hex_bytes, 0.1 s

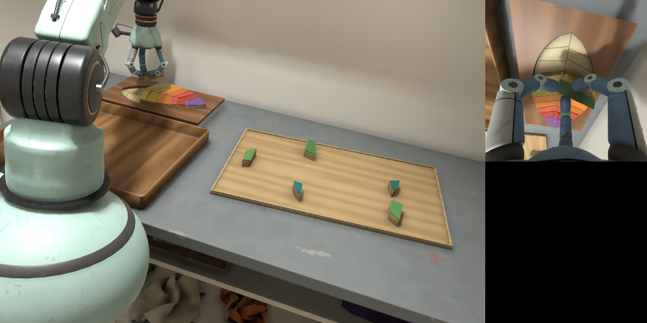R -241 516 1313, -1 100 -4, 64 4 77, 23, tips 0 -20 132, 17 8 133, -17 9 133. Base. Camera 600, 5 51 86, 100 -10 0

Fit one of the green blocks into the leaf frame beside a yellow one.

8278088358058007C4F1A800800800800800800800800800800800800
